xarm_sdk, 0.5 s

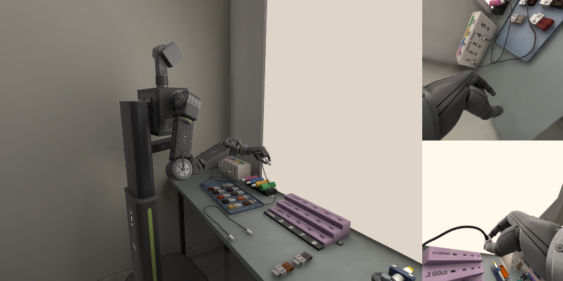R 373 -439 268, 38 -52 -76, 52 -56 64, 3, tips 13 28 105, 14 49 106, 5 38 52, -9 36 47, -18 36 43. L 283 162 121, -11 33 -94, -95 24 20, 14, tips 13 -20 105, 13 -58 105, 6 -37 63, -9 -34 55, -18 -33 49. Base. Camera -474 -1055 574, 61 77 -19, 78 -63 -2
right.set_servo_cartesian([372.8, -439.0, 268.0, 139.8, 3.1, 39.7])
right.set_gripper_position(29)
right.move_thumb(12.7, 28.3, 104.5)
right.move_index(14.5, 49.3, 106.0)
right.move_middle(5.3, 38.0, 52.5)
right.move_ring(-8.9, 35.7, 46.9)
right.move_little(-18.4, 35.6, 42.9)
left.set_servo_cartesian([282.8, 162.2, 120.8, 168.2, 16.4, -107.4])
left.set_gripper_position(151)
left.move_thumb(12.5, -20.4, 104.7)
left.move_index(12.6, -57.9, 105.3)
left.move_middle(5.6, -36.8, 62.7)
left.move_ring(-8.7, -33.7, 55.4)
left.move_little(-18.3, -33.4, 49.5)
base.move(0.0, 0.0, 0.0)

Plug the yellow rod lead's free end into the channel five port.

right.set_servo_cartesian([436.3, -368.6, 371.9, 129.6, -10.3, 74.2])
right.set_gripper_position(0)
right.move_thumb(15.5, 43.3, 99.5)
right.move_index(16.0, 34.8, 100.4)
right.move_middle(5.3, 38.0, 52.4)
right.move_ring(-9.1, 35.9, 46.5)
right.move_little(-18.0, 35.6, 43.0)
left.set_servo_cartesian([283.0, 162.1, 120.7, 168.2, 16.4, -107.4])
left.set_gripper_position(146)
left.move_thumb(12.6, -20.5, 104.7)
left.move_index(12.6, -57.5, 105.2)
left.move_middle(5.5, -36.9, 62.8)
left.move_ring(-8.7, -34.0, 55.0)
left.move_little(-17.6, -33.5, 48.8)
base.move(0.0, 0.1, 0.0)
